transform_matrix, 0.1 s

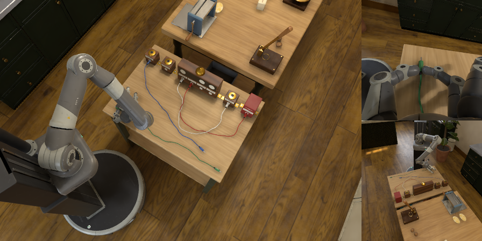R 403 202 21, -20 77 -60, 92 36 15, 5, tips 0 -17 158, 30 124 157, 0 11 160, -30 126 155. Camera 310 -525 1466, 22 29 -93, 80 -59 0
matrix: -0.333 0.921 -0.201 0.403 0.524 0.358 0.773 0.202 0.784 0.152 -0.602 0.021; gripper: 0.005; thumb: 0.000 -0.017 0.158; index: 0.030 0.124 0.157; middle: 0.000 0.011 0.160; ring: -0.030 0.126 0.155

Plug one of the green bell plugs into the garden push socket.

matrix: -0.274 0.956 -0.104 0.427 0.565 0.248 0.787 0.203 0.778 0.157 -0.608 0.040; gripper: 0.000; thumb: 0.000 0.000 0.147; index: 0.030 0.126 0.155; middle: 0.000 -0.015 0.142
